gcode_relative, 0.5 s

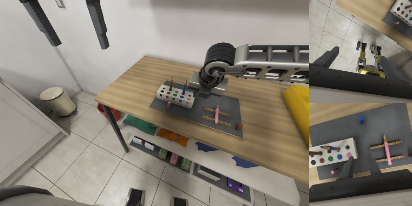R 483 -126 107, 40 -12 -91, -26 -96 1, 34. L 354 220 339, 0 0 -100, 0 -100 0, 110. Base. Camera 119 13 419, 68 11 -73, 16 -99 0

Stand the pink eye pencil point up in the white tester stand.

T1 G91 G1 X-7.4 Y-42.6 Z-11.6 A5.5 B18.9 C0.5 S34.4
